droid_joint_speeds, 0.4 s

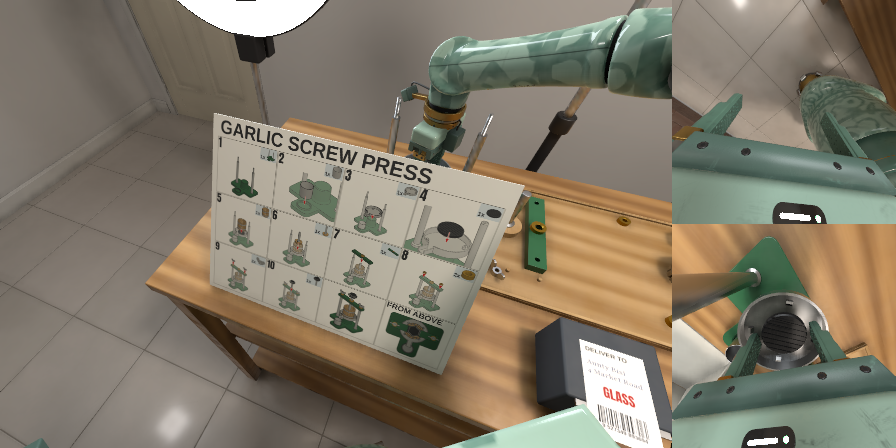R joints -67 142 54 73 132 -79 17, 592 -311 883, 0 0 -100, 56 -83 0, 68. L joints -35 32 7 125 56 -95 41, 192 363 656, 0 0 -100, 0 -100 0, 110. Torso joints 273. Base. Camera 167 -17 1302, 61 -14 -78, -23 -97 0

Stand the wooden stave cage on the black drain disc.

[0.18, -0.05, -0.02, 0.08, 0.12, -0.15, 0.05, 0.38, 0.00, 0.00, 0.00, 0.00, 0.00, 0.00, 0.00, 0.00, 0.000, 0.000, 0.000, 0.000]
